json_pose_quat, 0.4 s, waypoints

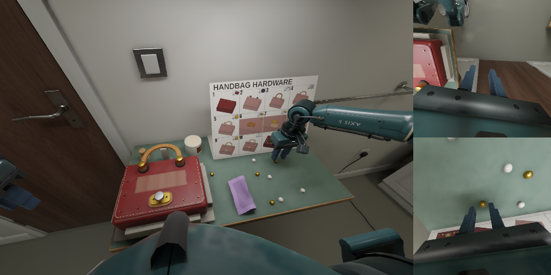R 424 -362 35, 0 -1 -100, -1 100 -1, 29. L 306 350 173, 0 1 -100, 16 99 1, 30. Base. Head -10 43. Camera 111 -14 483, 72 -13 -68, -18 -98 0
{"right": {"position": [0.424, -0.362, 0.035], "rotation": [0.002, 0.004, -1.000, 0.003], "gripper": 0.029}, "left": {"position": [0.306, 0.350, 0.173], "rotation": [0.001, 0.081, 0.997, 0.004], "gripper": 0.030}, "base": [0.000, 0.000, 0.000], "head": [-0.176, 0.751]}

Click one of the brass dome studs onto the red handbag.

{"right": {"position": [0.423, -0.360, 0.014]}}
